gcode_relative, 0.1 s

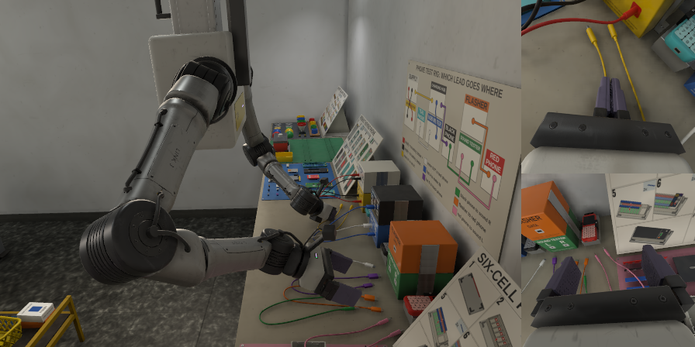R 333 -361 178, 90 0 -44, 0 -100 0, 94. L 370 220 22, 61 53 -58, 66 -75 0, 2. Base. Camera 219 -995 681, -8 93 -37, 100 6 -6

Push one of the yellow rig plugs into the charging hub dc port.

T2 G91 G1 X-3.2 Y-0.8 Z3.0 A0.1 B0.0 C-0.2 S0.0
